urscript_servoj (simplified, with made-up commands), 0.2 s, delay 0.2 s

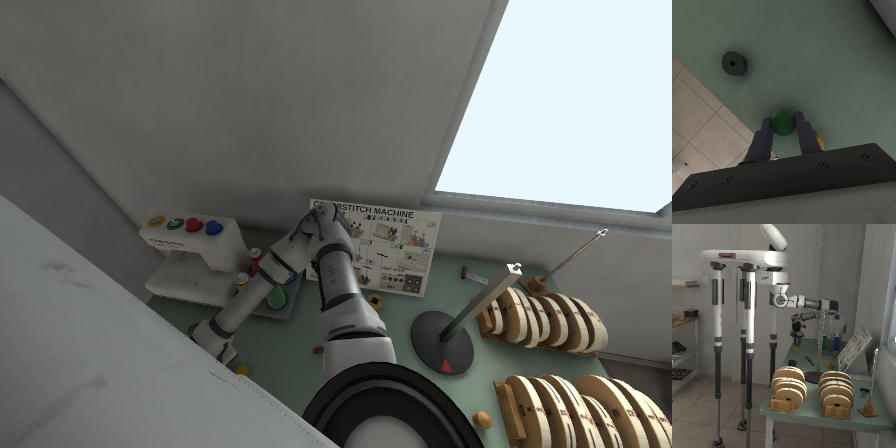R joints -32 86 -119 128 -124 69 91, 215 380 771, 2 20 -98, 98 -20 -2, 30. Torso joints 686. Base. Head 29 46. Camera 241 39 1479, 61 33 -72, 48 -88 0
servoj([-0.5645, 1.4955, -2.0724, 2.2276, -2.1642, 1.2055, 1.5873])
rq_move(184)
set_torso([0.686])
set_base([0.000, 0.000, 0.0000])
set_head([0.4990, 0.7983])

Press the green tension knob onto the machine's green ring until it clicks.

servoj([-0.5358, 1.5909, -1.9724, 2.2231, -2.0127, 1.1951, 1.4656])
rq_move(212)
